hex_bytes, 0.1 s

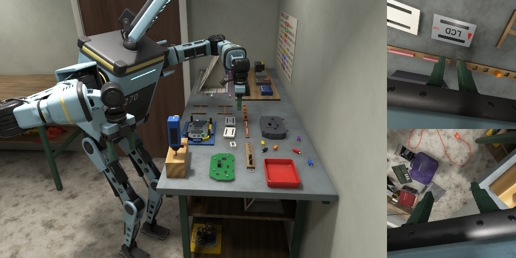R -266 505 863, 1 100 0, 65 -1 76, 70. L 204 559 1355, -1 100 -1, 11 1 99, 24. Base. Camera 650, -2 44 90, 100 4 0

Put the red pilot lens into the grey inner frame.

8008008008008008005D177689C83B800800800C8C800800800
